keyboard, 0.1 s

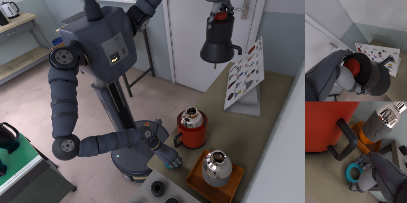R -48 843 425, 0 100 0, 87 0 -49, 61, tips 15 9 124, 22 85 126, 4 86 126, -12 80 122, -28 81 109. L 237 355 806, 0 100 0, -85 0 -53, 96, tips 15 8 123, 21 -114 118, 4 -112 123, -12 -108 121, -29 -106 101. Camera 860, -12 70 71, 99 17 0

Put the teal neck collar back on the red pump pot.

R> r7 x15 L> x5
